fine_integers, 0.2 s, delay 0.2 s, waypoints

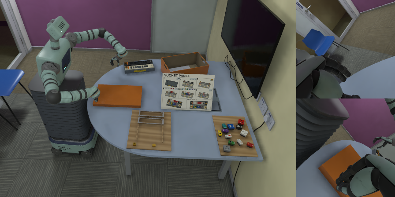R 379 -220 132, 0 0 -100, -17 99 1, 0, tips 13 35 104, 20 41 105, 5 41 105. L 432 311 102, 2 1 -100, 96 -27 2, 38, tips 13 -14 104, 20 -65 105, 5 -65 105. Base. Camera 874 -1530 1419, -5 73 -68, 100 8 2
37869,-21971,13178,2695,-31295,-79,0,1257,3494,10386,1972,4144,10512,501,4128,10469,43233,31097,10227,25007,18928,346,3844,1260,-1380,10414,1996,-6479,10544,539,-6487,10512,0,0,0

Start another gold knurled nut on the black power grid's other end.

37964,-21978,13148,2755,-31302,-80,0,1279,3795,10285,1907,3934,10431,563,3988,10388,40518,29894,10199,24898,19166,-3,3897,1402,-1489,10402,2024,-6421,10483,486,-6442,10495,-3,-1,1
